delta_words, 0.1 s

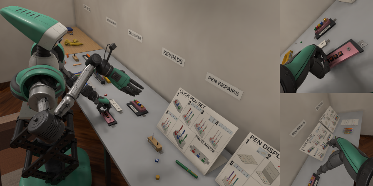R -4 511 884, 50 59 64, 67 20 -71, 96, tips 15 -12 123, 21 106 124, 4 106 125, -13 107 122, -28 104 102. L -191 897 1122, -1 100 0, -84 0 -54, 0, tips 18 -37 105, 19 -54 106, 6 -44 74, -10 -40 66, -21 -39 59. Base. Camera 919, 3 54 84, 100 -6 0

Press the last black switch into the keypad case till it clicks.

R right 0 L down 11 ccw 4t500497499i500502499m500500498r500500498l500499498 B500500500
